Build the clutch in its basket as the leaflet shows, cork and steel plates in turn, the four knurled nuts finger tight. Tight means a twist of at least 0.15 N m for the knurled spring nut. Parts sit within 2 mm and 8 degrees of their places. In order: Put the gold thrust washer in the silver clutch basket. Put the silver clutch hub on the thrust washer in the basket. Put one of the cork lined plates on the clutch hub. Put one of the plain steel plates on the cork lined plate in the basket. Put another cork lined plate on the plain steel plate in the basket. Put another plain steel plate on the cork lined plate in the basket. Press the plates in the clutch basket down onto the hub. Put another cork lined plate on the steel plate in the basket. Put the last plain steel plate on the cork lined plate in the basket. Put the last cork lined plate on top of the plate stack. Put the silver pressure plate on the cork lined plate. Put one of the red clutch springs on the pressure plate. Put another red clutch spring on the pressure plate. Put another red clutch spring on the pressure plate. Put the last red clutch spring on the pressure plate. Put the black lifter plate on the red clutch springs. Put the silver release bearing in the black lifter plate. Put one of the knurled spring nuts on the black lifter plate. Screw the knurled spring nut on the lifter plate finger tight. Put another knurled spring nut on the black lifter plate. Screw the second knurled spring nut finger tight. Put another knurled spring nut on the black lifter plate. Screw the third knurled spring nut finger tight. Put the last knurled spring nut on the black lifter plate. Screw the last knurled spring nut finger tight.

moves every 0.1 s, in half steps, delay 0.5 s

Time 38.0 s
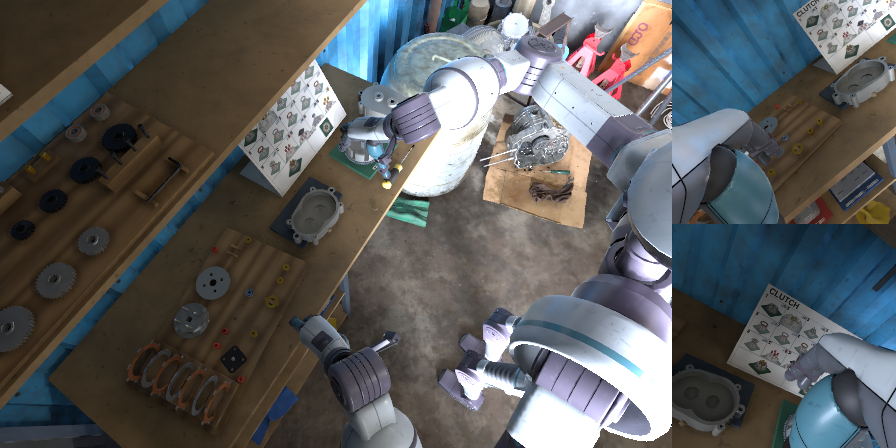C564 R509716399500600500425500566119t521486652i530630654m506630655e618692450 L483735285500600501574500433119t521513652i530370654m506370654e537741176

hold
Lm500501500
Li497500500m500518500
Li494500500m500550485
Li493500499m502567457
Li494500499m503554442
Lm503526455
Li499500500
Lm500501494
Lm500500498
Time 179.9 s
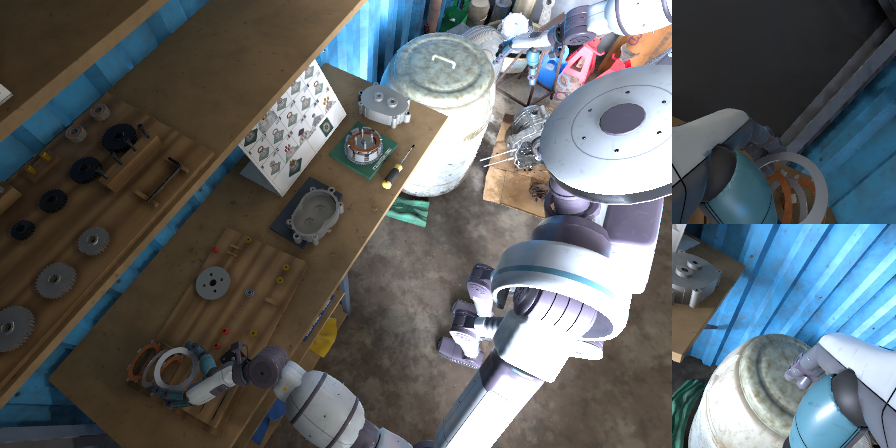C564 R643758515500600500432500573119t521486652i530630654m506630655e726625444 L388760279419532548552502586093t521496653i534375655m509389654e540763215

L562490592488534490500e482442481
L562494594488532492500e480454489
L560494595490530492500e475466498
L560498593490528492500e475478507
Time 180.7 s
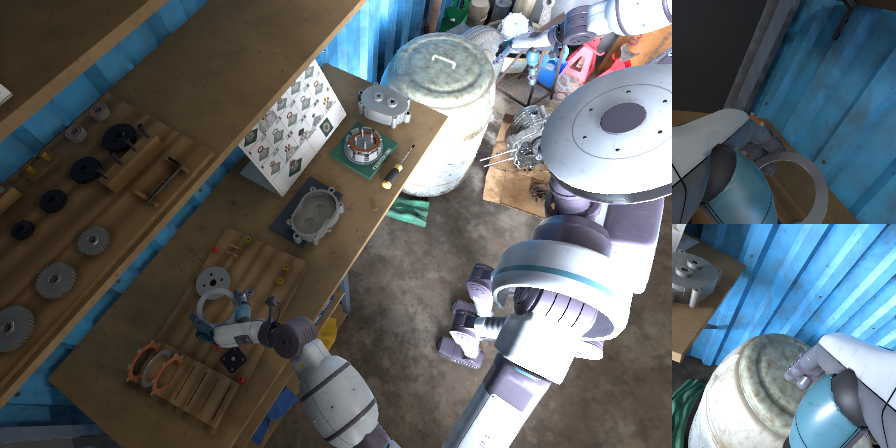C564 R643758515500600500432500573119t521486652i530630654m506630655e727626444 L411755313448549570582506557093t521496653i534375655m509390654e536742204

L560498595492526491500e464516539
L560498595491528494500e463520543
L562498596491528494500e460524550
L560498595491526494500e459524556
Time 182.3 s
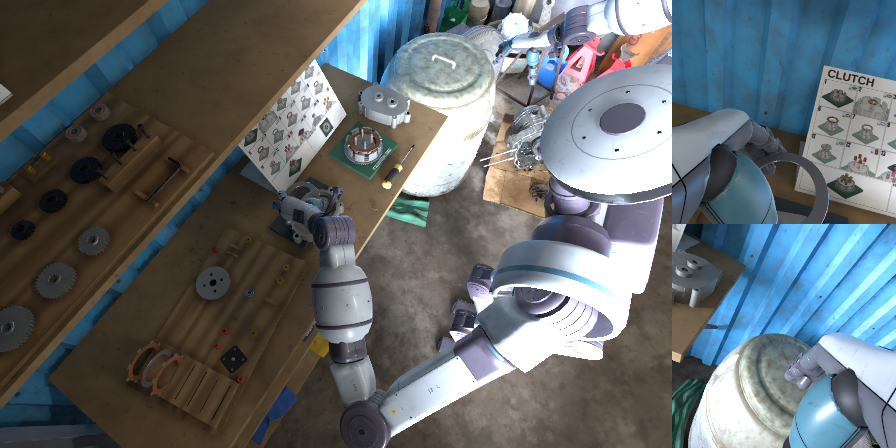C564 R643758515500600500432500573119t521486652i530630654m506630655e726625444 L467754394509575566599503484094t522497654i533375655m509390654e507755244

L563498598487530504500e474490604
L562502596487530504500e476486604
L562504596487532504500e480484603
L560508593487534504500e484480603
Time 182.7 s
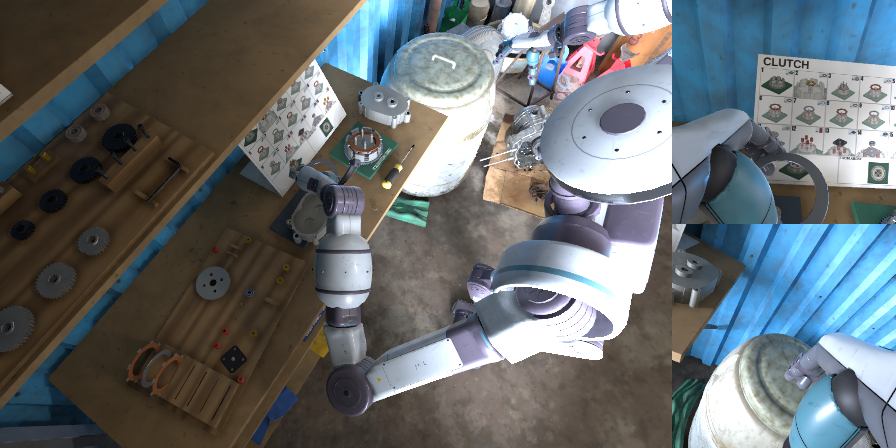C564 R643758515500600500432500573119t521486652i530630654m506630655e726625444 L480755414518580557594504466094t522497654i533375655m509390654e499757264

L555508588487534506500e490476599
L552514584487532506500e495478594
L554522584491524504500e505488593
L554534582494516503500e513502585
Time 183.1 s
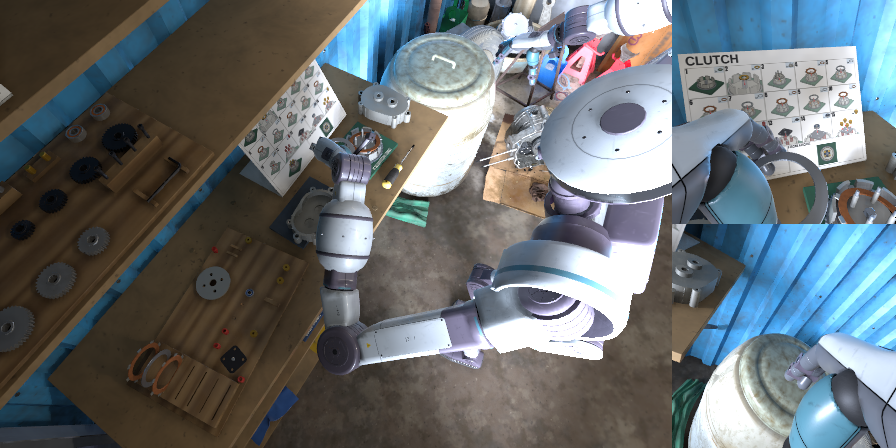C564 R643758515501600500432500573119t521486652i530630654m506630655e726625444 L492755431525585546586503448093t522496653i533376654m509390654e494755286

L542546563496512503500
L525554538496510503500
L509556515498506500500
L500550502
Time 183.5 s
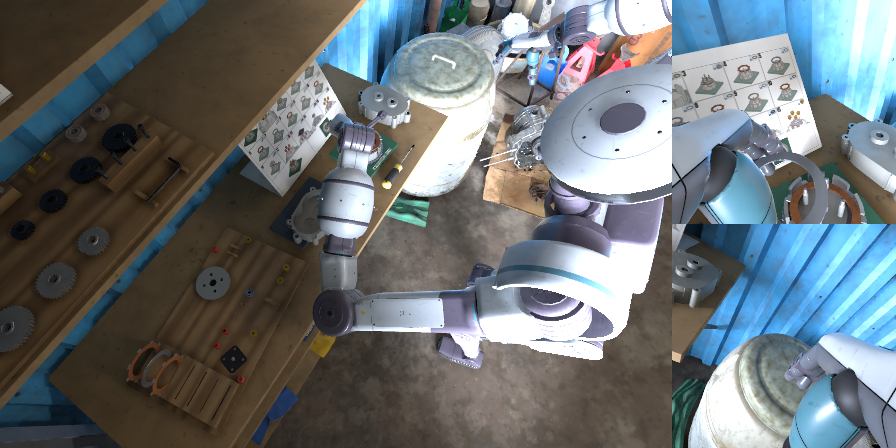C564 R643758515501600500432500573119t521486652i530630654m506630655e726625444 L506758452531591528569499427093t521496653i533376654m509390654e491751307

L498532498
L500512498
hold
hold
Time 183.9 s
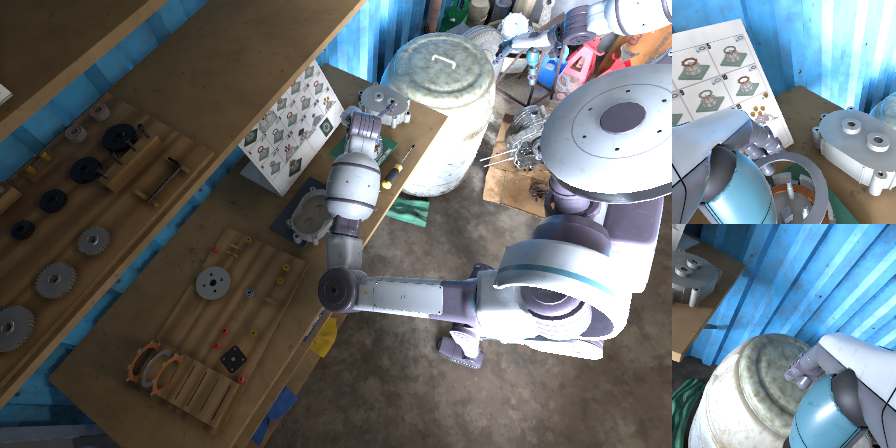C564 R643758515500600500432500573119t521486652i530630654m506630655e726625444 L514768463532592521562497422093t521496653i533376654m509390654e494752321

L500500500t500493501i500505501
Lt500498500i500502500m500501500
Lt500501500i500499500m500499500
hold
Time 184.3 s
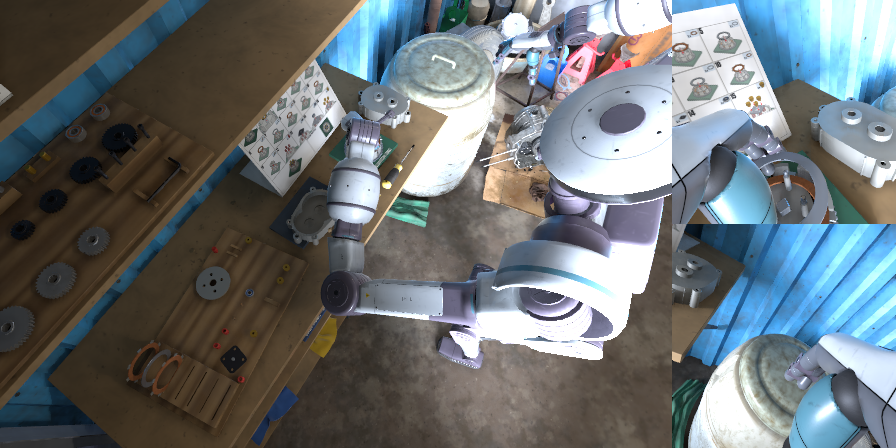C564 R643758515500600500432500573119t521486652i530630654m506630655e726625444 L513773463532592522562497421093t521496653i533376654m509390654e496756320

Li500499500m500498500
L500500500t500501500i500499500
Lt500503500i500498500m500496500
Lt500509500i499499500m500492500
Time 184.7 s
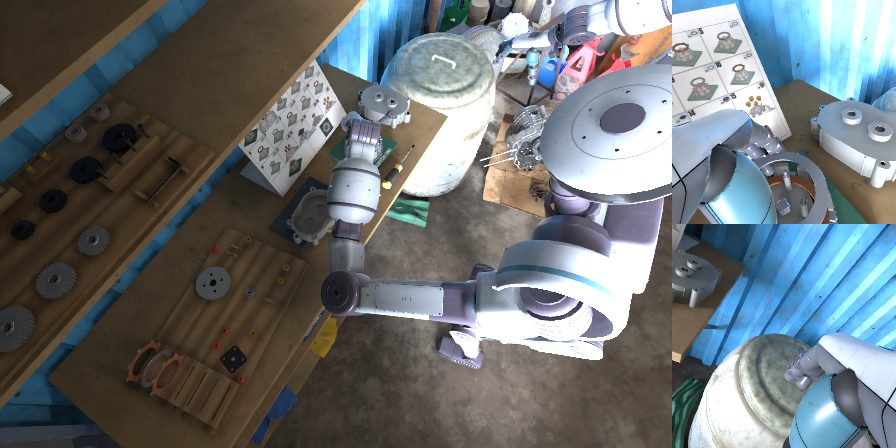C564 R643758515500600500432500573119t521486652i530630654m506630655e726625444 L514773463532592522562497422094t521497653i534376654m509390654e496756320

Lt500511500i500497500m500487500
Lt500511499m500486500
Lt501507499m500489500
hold
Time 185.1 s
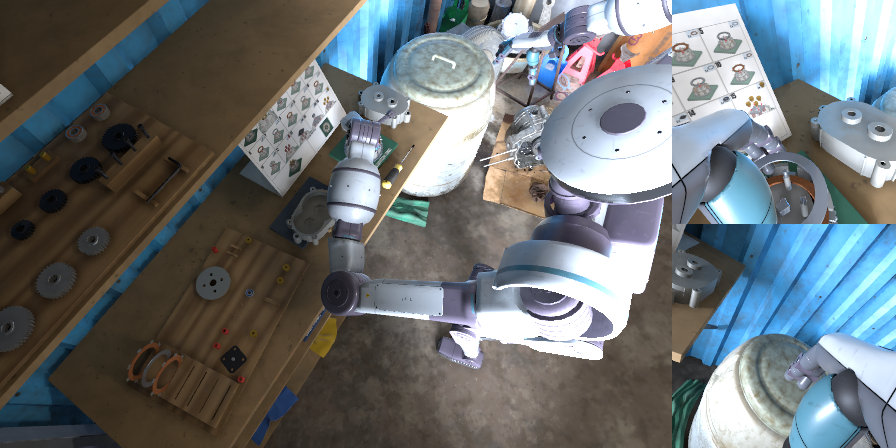C564 R643758515500600500432500573119t521486652i530630654m506630655e726625444 L514773463532592522562497422098t521499653i534373654m509388654e496756320

Lm500498500
Lt500501500
hold
hold
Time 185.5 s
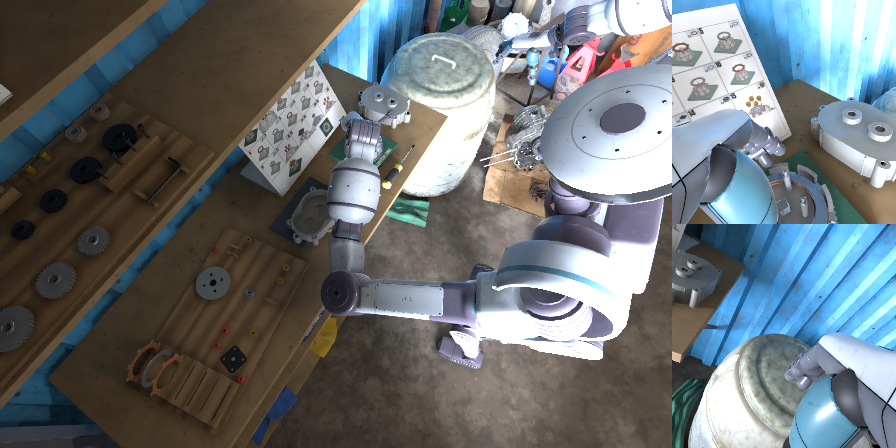C564 R643758515500600500432500573119t521486652i530630654m506630655e726625444 L514773463532592522562497422119t521511653i534370653m509373655e496756320

L500496500
L498478498500498500500
L494456491502494500500e487482494
L477442465506490499500e482480467
L460444436508484497500e482488436
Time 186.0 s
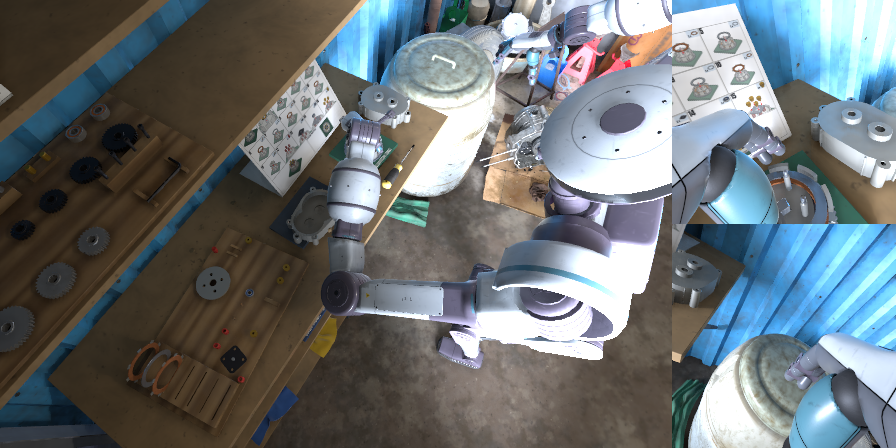C564 R643758515500600500432500573119t521486652i530630654m506630655e726625444 L514773463532592522562497422119t522514652i534370653m509370655e496756320

L448456418508480497500e487498417
L447472412509478496500e493508408
L445482410513472496500e502516400
L443488409513468494500
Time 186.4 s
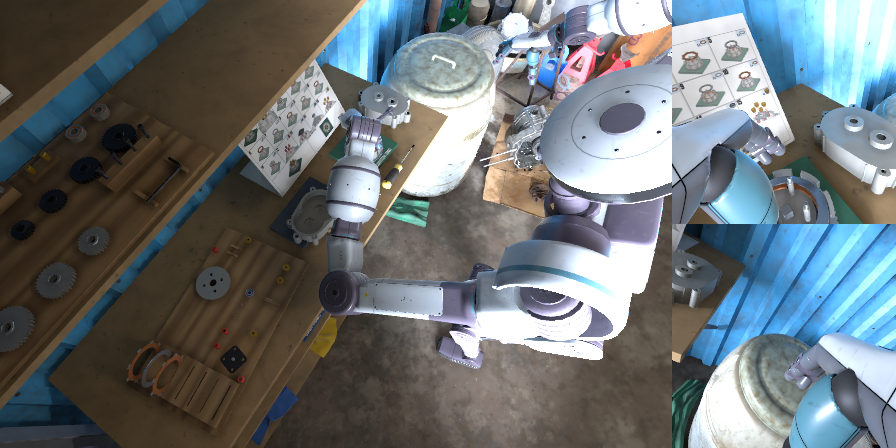C564 R643758515500600500432500573119t521486652i530630654m506630655e726625444 L513767462532592524564498423119t522514652i534370653m509370655e495754320

L442492405513466494500
L439494401513466494500
L439498399513468494500e523510392
L439500401513472496500e525502392
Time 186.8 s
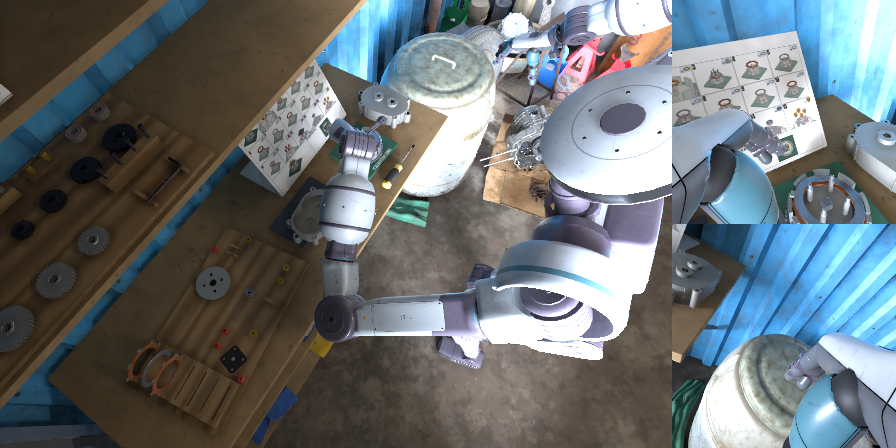C564 R643758515500600500432500573119t521486652i530630654m506630655e726625444 L502759445529589535575501434119t522514652i534370653m509370655e492753304

L437500402511474496500e528500395
L437502402509474496500e530498399
L437502402509474496500e533492401
L437502402511474496500e535488404
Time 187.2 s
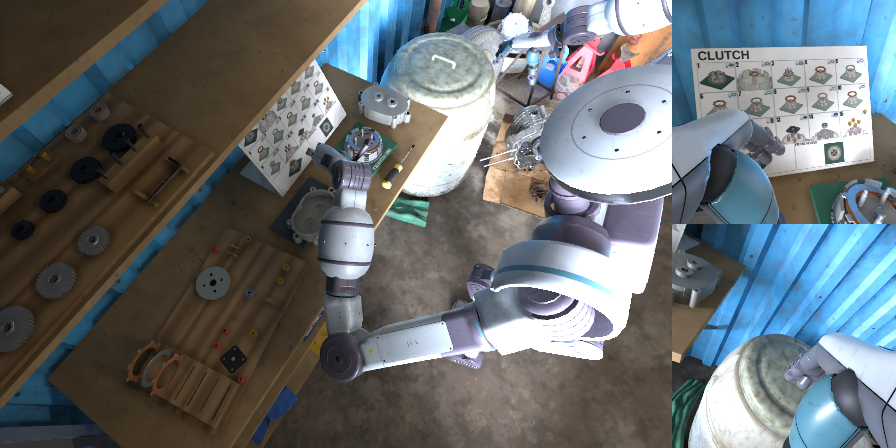C564 R643758515500600500432500573119t521486652i530630654m506630655e726625444 L491757429524584548587503452119t522514652i534370653m509370655e495758282

L439502401511476496500e538484406
L439502401509476496500e539480412
L437502402509474496500e539476416
L438502404511474496500e540474419
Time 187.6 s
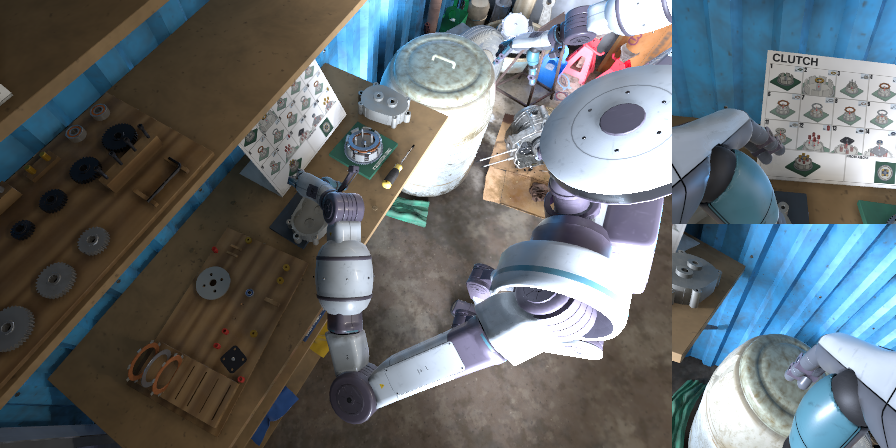C564 R643758515500600500432500573119t521486652i530630654m506630655e726625444 L476756406515578561596503472119t522514652i534370653m509370655e501758260

L440504403511474496500e541472423
L439502401509474496500e540468428
L439502401508474501500e540466432
L440502403509474504500e541468438
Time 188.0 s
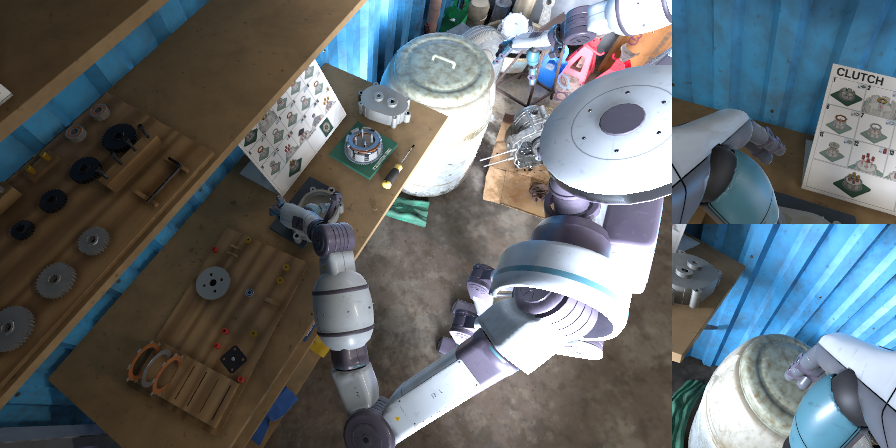C564 R643758515500600500432500573119t521486652i530630654m506630655e726625444 L463756386506573568599502490119t522514652i534370653m509370655e509755240

L440502405509474506500e542470441
L440502403510474508500e539472448
L440502403510474508500e538474452
L440504403509474506500e535476459
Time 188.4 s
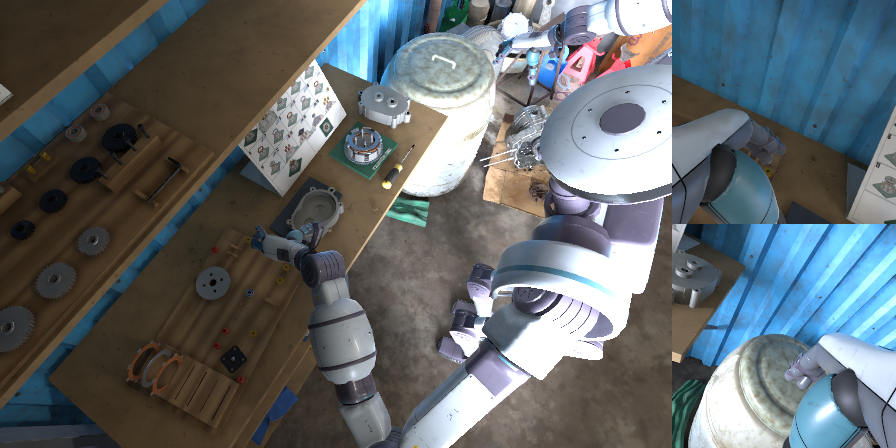C564 R643758515500600500432500573119t521486652i530630654m506630655e726625444 L449757366494567574600499509119t522514652i534370653m509370655e517748224

L440500405509474506500e532478466
L440502405507474507500e531488472
L442502405508474509500e529494479
L440504405510474508500e527502483
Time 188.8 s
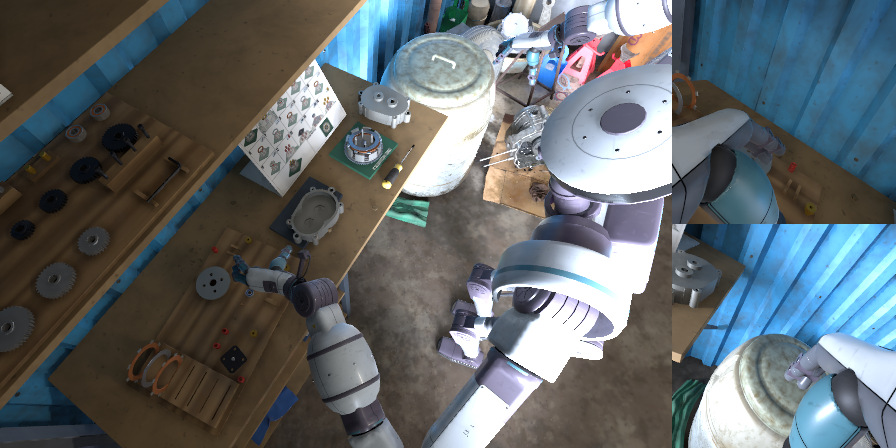C564 R643758515500600500432500573119t521486652i530630654m506630655e726625444 L436757346478561576596502527119t522514652i534370653m509370655e526742211

L440506405510472508500e524514489
L438506406510470508500e524528498
L440510405510468508500e521544506
L440510407512468508500e521560516
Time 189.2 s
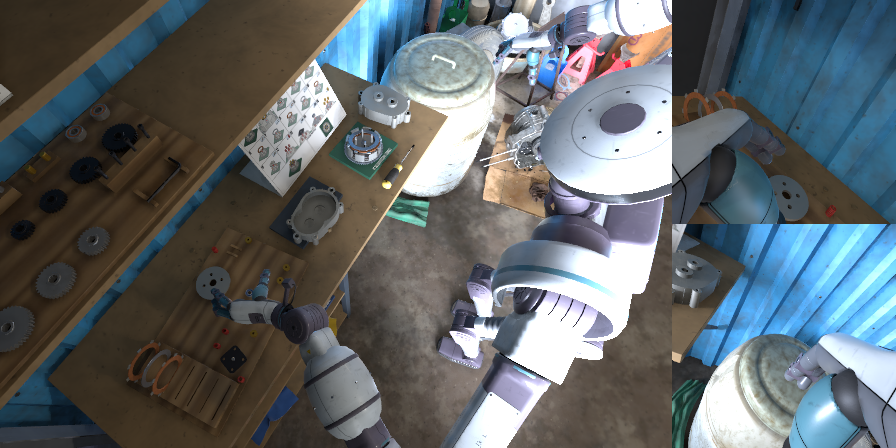C564 R643758515500600500432500573119t521486652i530630654m506630655e726625444 L422757326462555574590504543119t522514652i534370653m509370655e533737204

L443516411512464510500e519574527
L443518413512464512500e513580538
L446526418512464510500e510582543
L447530422512468508500e504576546
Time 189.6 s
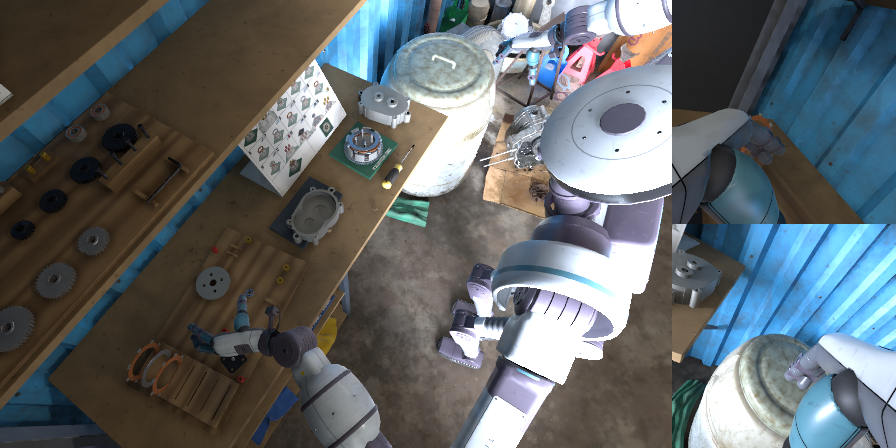C564 R643758515500600500432500573119t521486652i530630654m506630655e726625444 L409757306445547569580505560119t522514652i534370653m509370655e538738201

L448540426509474506500e502566546
L451550430507478507500e502558544
L467556451505482505500e504556544
L484554477505484505500e506554544
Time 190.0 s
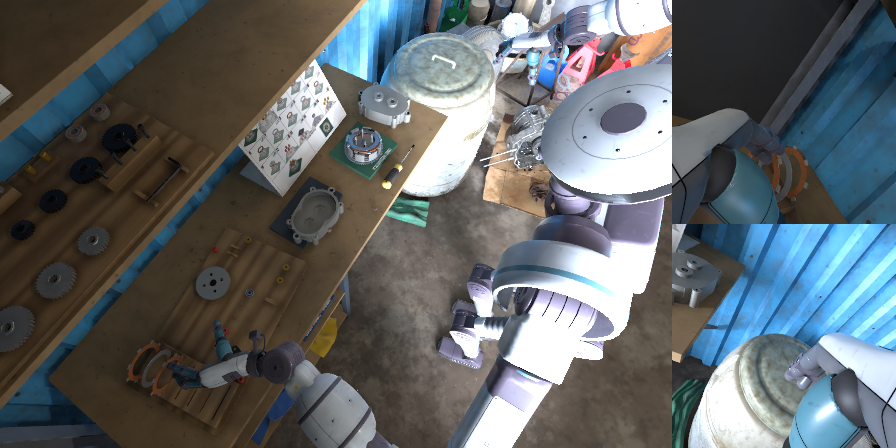C564 R643758515500600500432500573119t521486652i530630654m506630655e727626444 L396760286427538557563504577119t522514652i534370653m509370655e542750205

L495534495e504538532
hold
L500500502500498500500
hold
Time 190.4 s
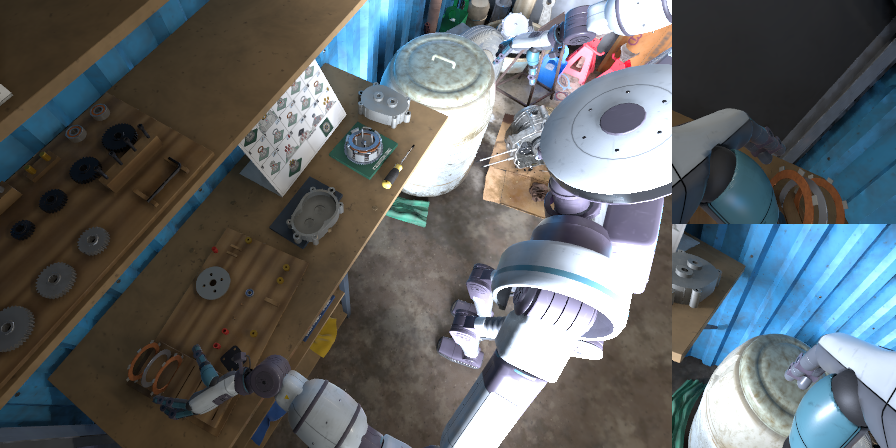C564 R643758515500600500432500573119t521486652i530630654m506630655e726625444 L386768270417531546549501587119t522514652i534370653m509370655e543762213

L496502503
L483510507
L470516516
L463520519
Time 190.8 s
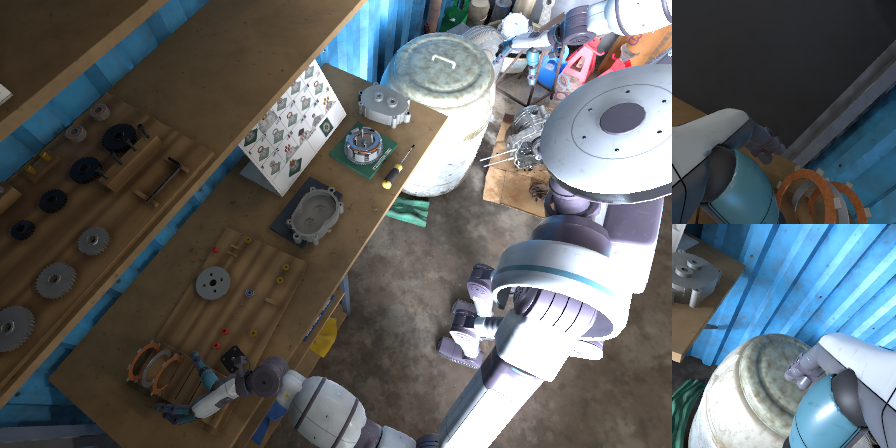C564 R643758515500600500432500573119t521486652i530630654m506630655e727626444 L384774269414529542544500590119t522514652i534370653m509370655e544769218

L461518519e470510534
L464514517e471506530
L470510514e474506527
L483508509
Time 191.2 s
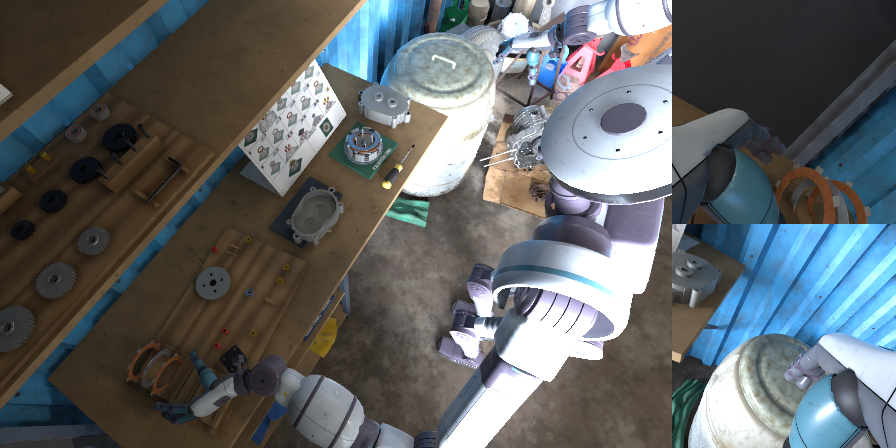C564 R643758515500600500432500573119t521486652i530630654m506630655e727626444 L382775269414529542544500590119t522514652i534370653m509370655e543770220

L492500503
hold
hold
Lt500496501i500505501m500502500
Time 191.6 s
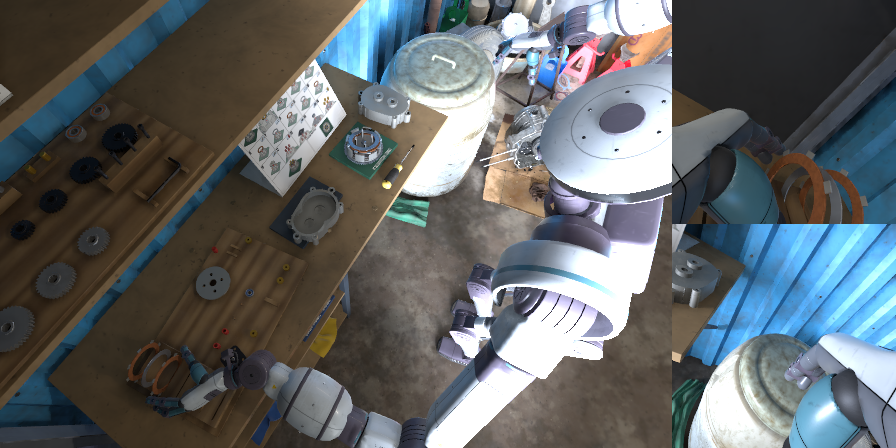C564 R643758515500600500432500573119t521486652i530630654m506630655e726625444 L374778273414529542544500590119t522514652i534370653m509370655e536773227

Lt500493502i500508501m500505500
Li500507501
Lt500494501i500506500m500505500
Lt500501500i500505500m501500500
Li500505500
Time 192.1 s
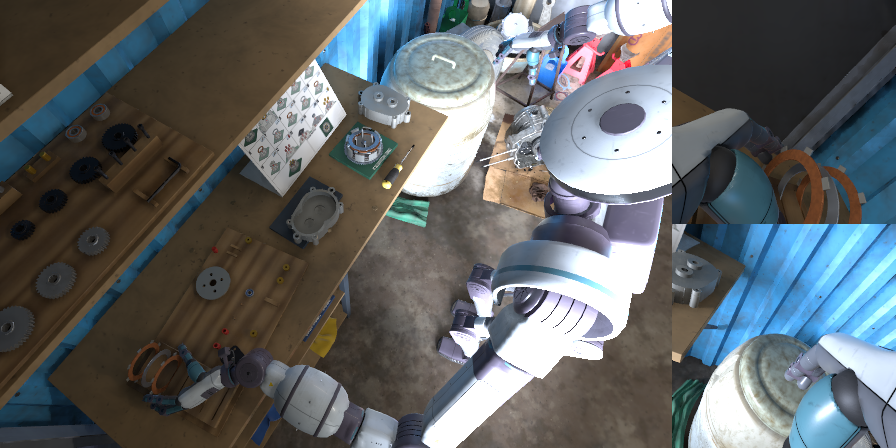C564 R643758515500600500432500573119t521486652i530630654m506630655e726625444 L373779274414529542544500590119t522514652i534370653m509370655e535773229

Li500505500m500499500
Lt500497501i500501500m499502500
Lt500493502i500502501m499504501
Lt500489503i500503501m500506501
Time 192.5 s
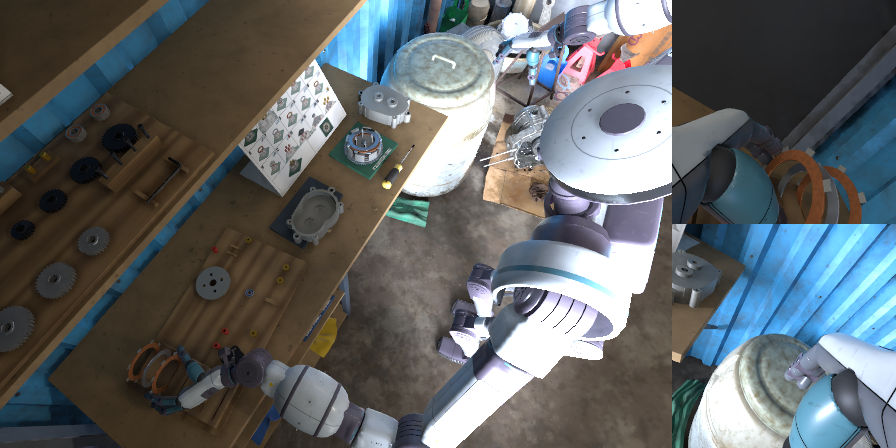C564 R643758515500600500432500573119t521486652i530630654m506630655e726625444 L373779274414529542544500590112t522509653i534378655m509374655e535773229

Li500505501m500505500
L500494500
L500486500
L500474500
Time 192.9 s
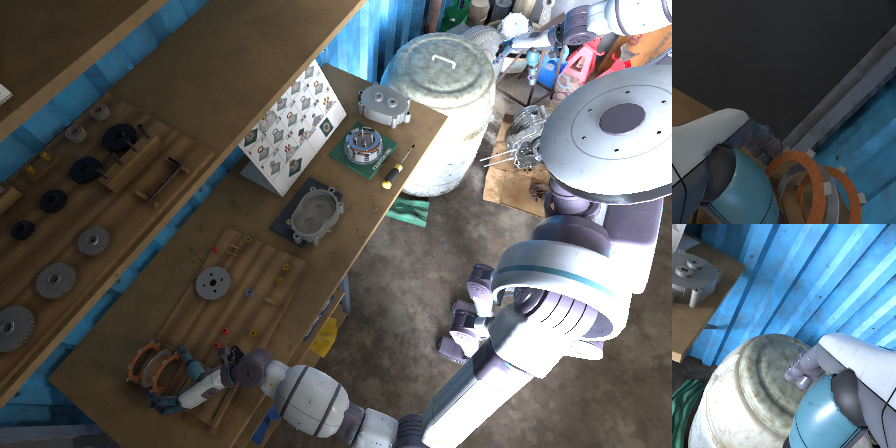C564 R643758515500600500432500573119t521486652i530630654m506630655e726625444 L373779274414529542544500590111t522510653i534383654m509373655e535773229

L500466500
L500460498e492480487
L502462500e491478485
L500474500i499506501m500504501
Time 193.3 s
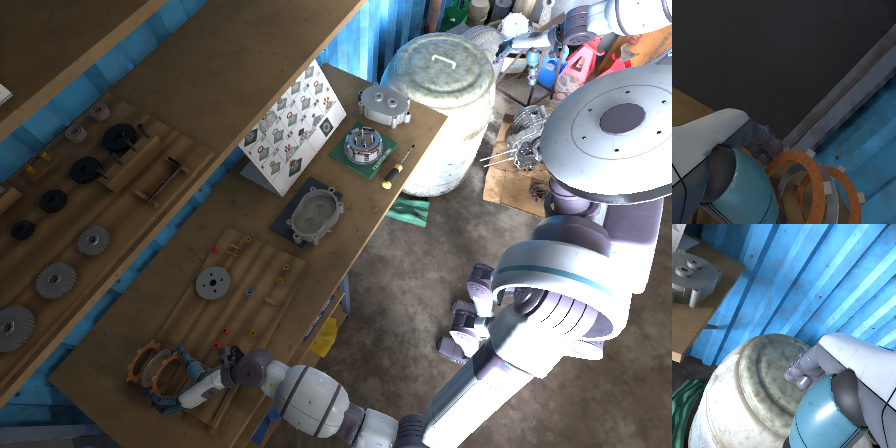C564 R643758515500600500432500573119t521486652i530630654m506630655e726625444 L373779274414529542544500590108t522507654i534383655m509375655e535773229

L500492500t500495500i500503500m500503500
hold
Lt499508498i500497499
Lt499506498i500500499m500504500
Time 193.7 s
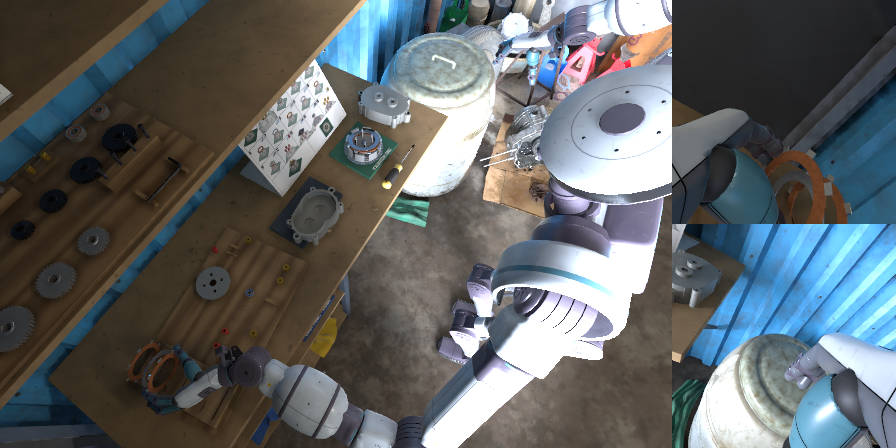C564 R643758515500600500432500573119t521486652i530630654m506630655e726625444 L373773274414529542544500590107t522507654i534383655m509375655e533771228

Lt500504498i500502499m500505500
Li500504500m500505500
Lt500497500i500505500m500505500
Lt500496500i500505500m500505500
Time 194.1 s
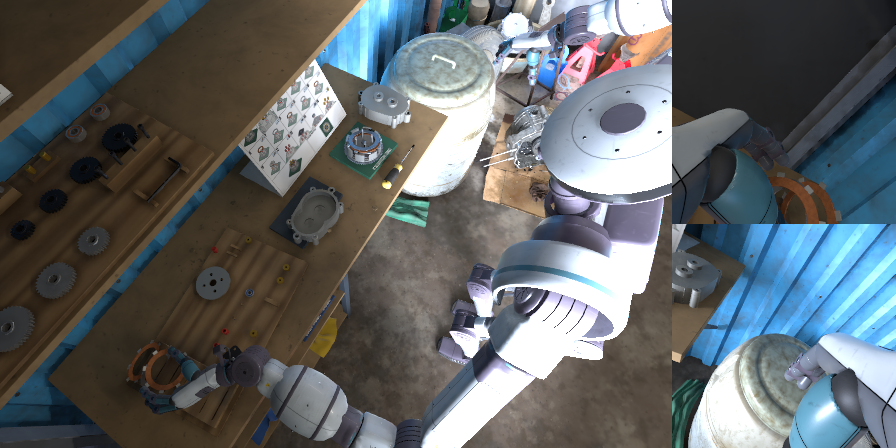C564 R643758515500600500432500573119t521486652i530630654m506630655e726625444 L373769274414529542544500590092t522497656i533389656m509381655e533769226

Lt500495500i500505500m500505500
Li500505500m500505500
Lt500496500i500505500m500505500
Lt500496500i500505500m500505500
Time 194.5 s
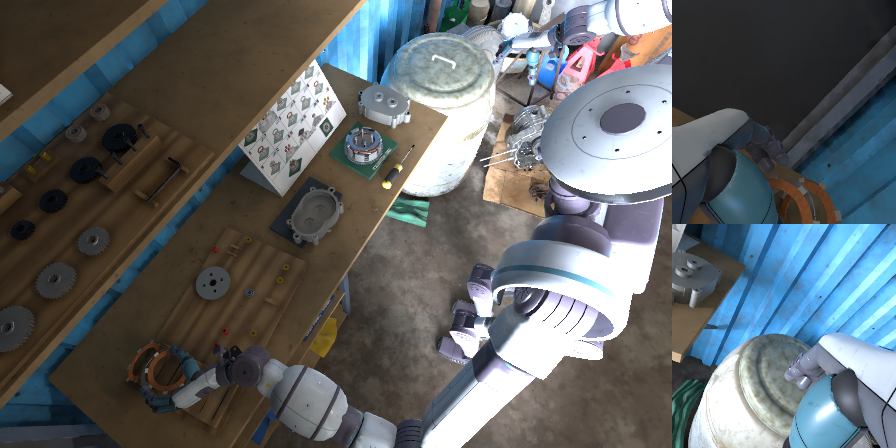C564 R643758515500600500432500573119t521486652i530630654m506630655e726625444 L373769274414529542544500590094t521502654i533390654m509385655e533769226

Lt500496500i500505500m500505500
Lt500496500i500505500m500505500
Lt500495500i500505500m500505500
Lt500495500i500505500m500505500
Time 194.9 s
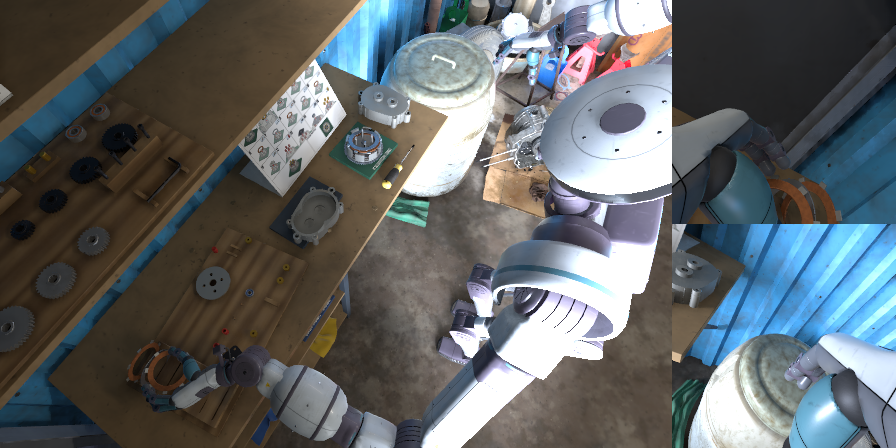C564 R643758515500600500432500573119t521486652i530630654m506630655e726625444 L373769274414529542544500590083t522497653i533396655m509392655e533769226

Lt500495500i500505500m500505500
Lt500495500i500505500m500506500
Lt500495500i500505500m500506500
Lt500495500i500505500m500506500
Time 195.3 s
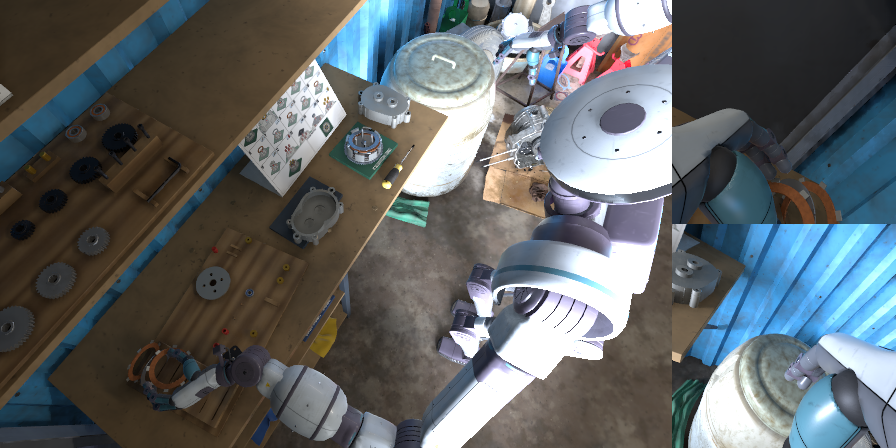C564 R643758515500600500432500573119t521486652i530630654m506630655e726625444 L373769274414529542544500590072t522493653i533402655m509397655e533769226

Lt500495500i500505500m500506500
Lt500495500i500505500m500501500
Lt500495500i500505500
Lt500495500i500505500
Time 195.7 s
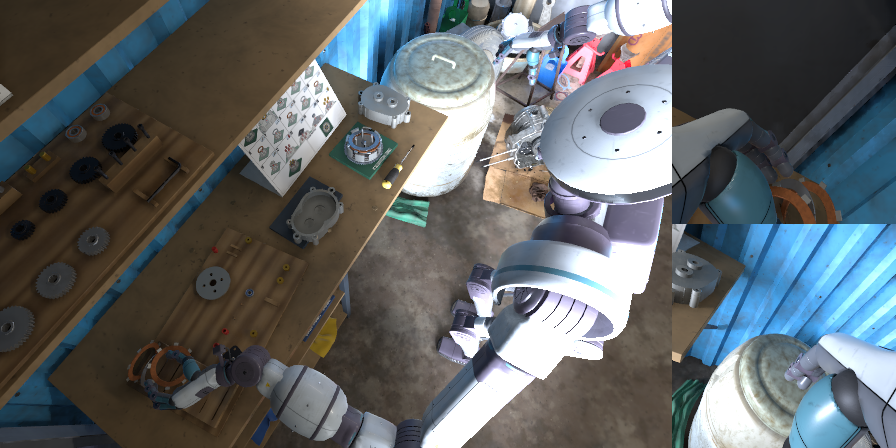C564 R643758515500600500432500573119t521486652i530630654m506630655e726625444 L373769274414529542544500590061t522487653i533408655m509403655e533769226

Lt500494500i500505500
Lt500494500i500505500
Lt500494500i500505500
Lt500495500i500505500
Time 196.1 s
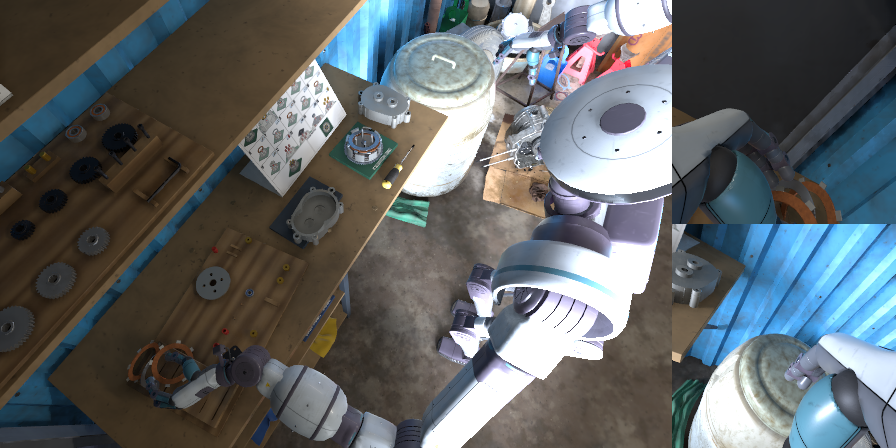C564 R643758515500600500432500573119t521486652i530630654m506630655e726625444 L373769274414529542544500590048t522481653i533415655m509410655e533769226

Lt500495500i500505500
Lt500495500i500505500
Lt500495500i500505500
Lt499495500i500506500
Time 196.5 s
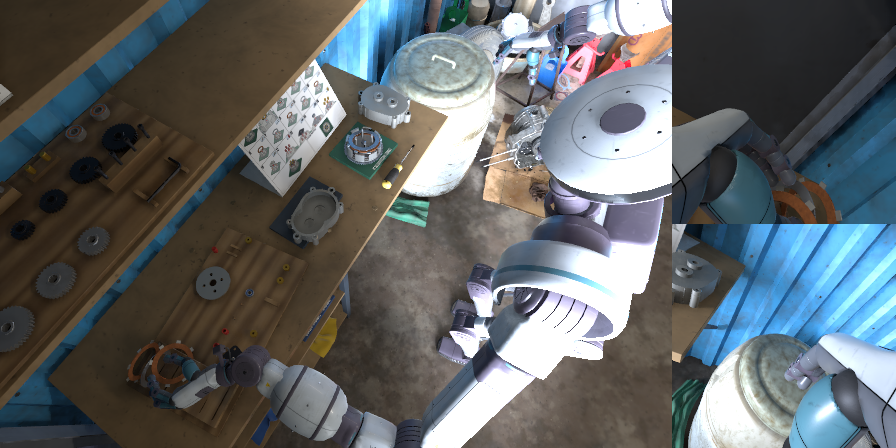C564 R643758515500600500432500573119t521486652i530630654m506630655e726625444 L373769274414529542544500590041t522476653i533420655m509408655e533769226

Lt499495500i500506500
Lt500495500i500506500
Lt500495500
Lt500495500
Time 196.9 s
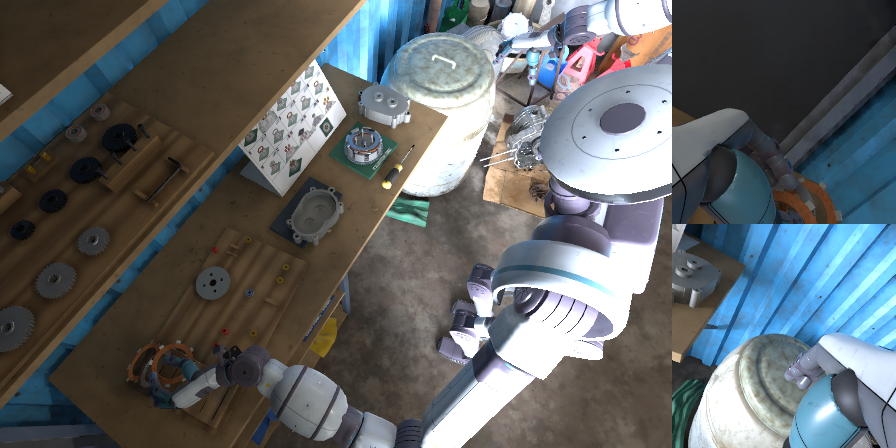C564 R643758515500600500432500573119t521486652i530630654m506630655e726625444 L373769274414529542544500590032t522469653i533426655m509408655e533769226

Lt500495500
Lt500495500
Lt500495500
Lt500495500
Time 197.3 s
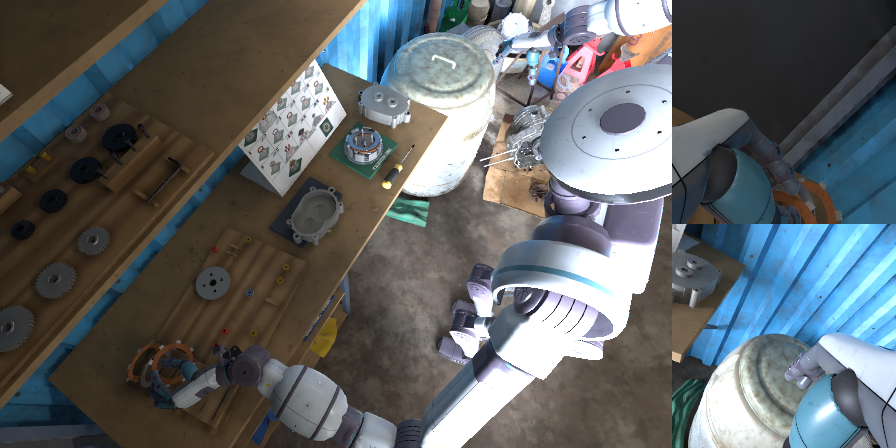C564 R643758515500600500432500573119t521486652i530630654m506630655e726625444 L373769274414529542544500590023t521463654i534433655m509408655e533769226

Lt500495500
Lt500495500
Lt500498499i500501499m500503499
Lt500495498i499503499m500505499
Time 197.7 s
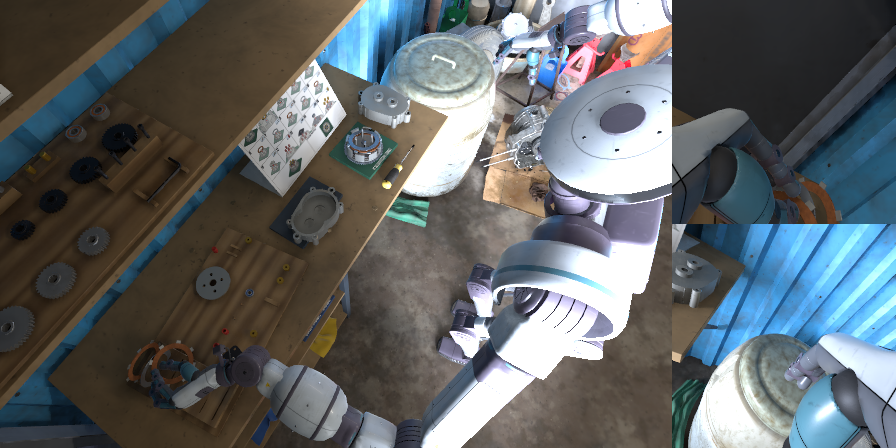C564 R643758515500600500432500573119t521486652i530630654m506630655e726625444 L373769274414529542544500590014t522457654i533436655m509408655e533769226

L504496497t500507500i501489501m500518500
L515484491t500511500i501488500m500512500
L526470485t500514500i500486500m500505500
L535458479498504498500t500513500i500487499m500494499
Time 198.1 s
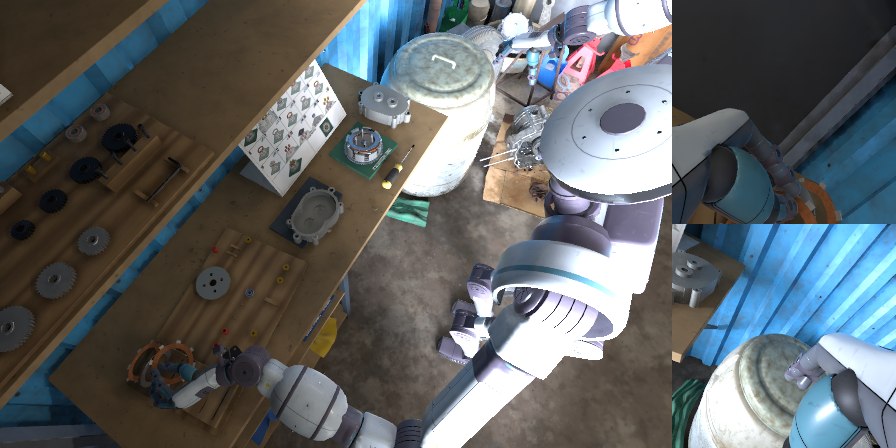C564 R643758515500600500432500573119t521486652i530630654m506630655e726625444 L373769274414529542544500590009t522451654i533436655m509408655e533769226

L541454480495510497500t500512500i500487500m500490500e524446433
L552446493491518494500t500512500i500487500m500489500e525420416
L558450516486524490500t500512500i500488500m500489500e523404414
L560464550484530489500t500512500i500489500m500489500e514406430
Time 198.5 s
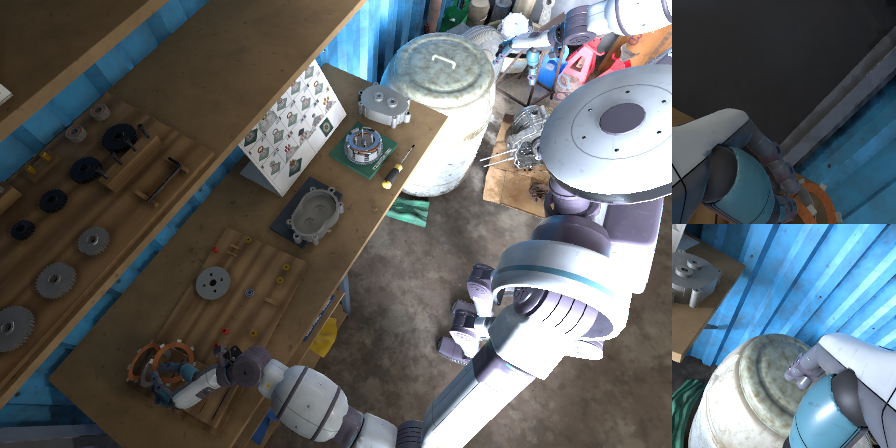C564 R643758515500600500432500573119t521486652i530630654m506630655e726625444 L374768273414529542544500590009t522455653i534429655m509422655e534768225

L557486577484532489500t500512500i500489500m500489500e503418451
L555496592484532489500t500512500i500489500m500489500e494432469
L554498596486530488500t500512500i500489500m500489500e486438478
L554498596486530488500t500512500i500489500m500489500e481444485
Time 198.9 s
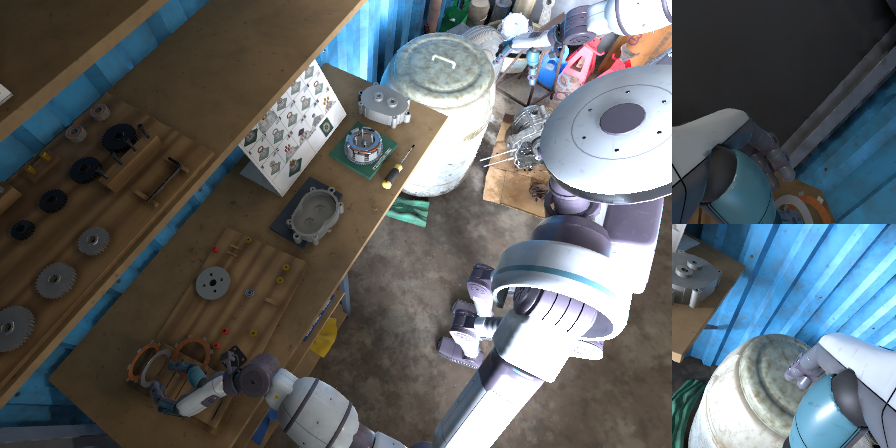C564 R643758515500600500432500573119t521486652i530630654m506630655e726625444 L383759270417532546549502587037t521470653i534413655m509413654e539759212

L554498596486530488500t500511500i500489500m500489500e478450492
L554496596484530491500t500511500i500489500m500489500e475458498
L554498598484530491500t500511500i500489500m500489500e474470505
L554500598486530488500t500511500i500491500m500489500
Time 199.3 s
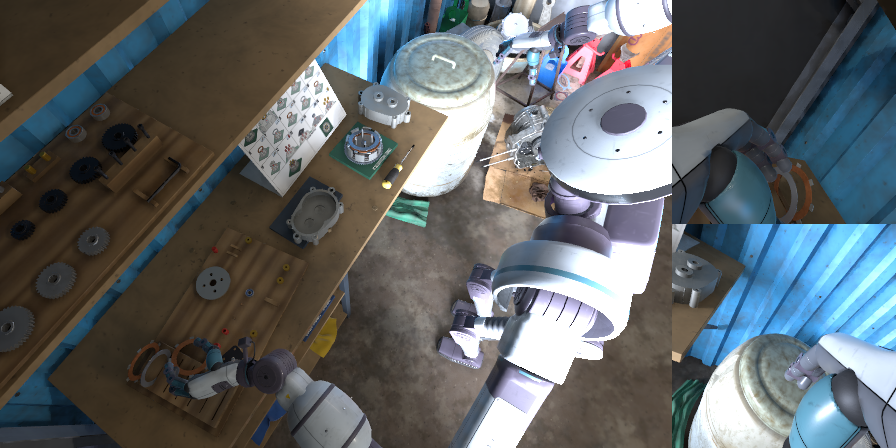C564 R643758515500600500432500573119t521486652i530630654m506630655e726625444 L395755284431544557566507575065t521485653i534399655m509399654e540743202

L552496598486530488500t500511499i499494500m500489500
L554498598486530488500i499497500m500491500
L554498598484530489500i500496499m500495500e463510531
L554498598484530489500i500495499e460514538
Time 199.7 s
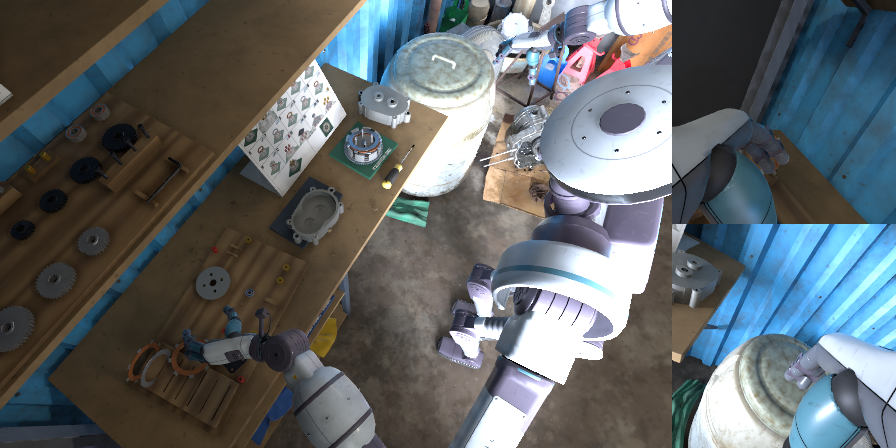C564 R643758515500600500432500573119t521486652i530630654m506630655e726625444 L407755304446554564580509559093t521499653i534385655m509385654e536734200

L552498598486530490500e459522544
L554498598486530490500e456526551
L554500598486530488500e454528557
L554500598486530488500e451528566
